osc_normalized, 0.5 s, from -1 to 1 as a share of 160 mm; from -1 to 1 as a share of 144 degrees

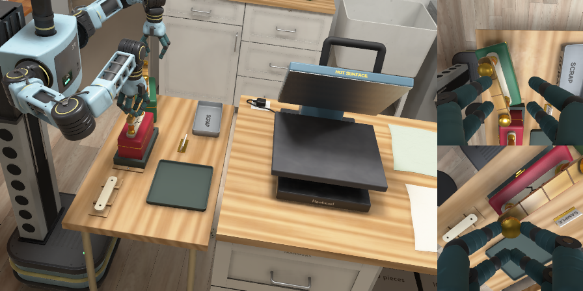R 374 -107 225, 0 0 -100, 60 80 0, 18, tips 19 -16 131, 19 18 131, -19 6 127, -19 -5 127. L 353 269 254, 0 0 -100, 100 0 0, 44, tips 19 30 131, 19 -30 131, -19 -30 131, -19 30 131. Base. Camera 736 -1334 1090, -4 79 -61, 99 12 9

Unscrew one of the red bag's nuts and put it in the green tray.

[0.269, -0.231, 0.021, 0.000, 0.001, -0.200, 0.95, 0.000, 0.000, 0.000, 0.000, 0.000, 0.000, 0.000, 0.000, 0.000, 0.000, 0.000, 0.000, 0.000, 0.000, 0.000, 0.000, 0.000, 0.000, 0.22, 0.000, 0.000, 0.000, 0.000, 0.000, 0.000, 0.000, 0.000, 0.000, 0.000, 0.000, 0.000, 0.000, 0.000, 0.000]
